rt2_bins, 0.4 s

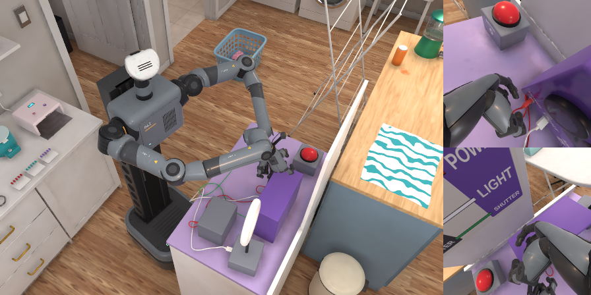R 616 274 1132, 4 80 -60, 70 -45 -55, 15, tips 17 25 108, 26 69 109, 6 44 75, -13 40 67. L 522 254 927, 48 -62 -62, -15 -75 64, 16, tips 17 -24 108, 26 -69 109, 6 -44 75, -13 -40 67. Base. Camera 1041 -643 2421, -41 47 -78, 75 67 1

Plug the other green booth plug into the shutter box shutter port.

0 128 128 128 128 128 128 213 128 128 128 128 128 128 128 128 128 128 128 128 127 128 129 128 128 128 213 128 128 128 128 128 128 128 128 128 128 128 128 128 128 128
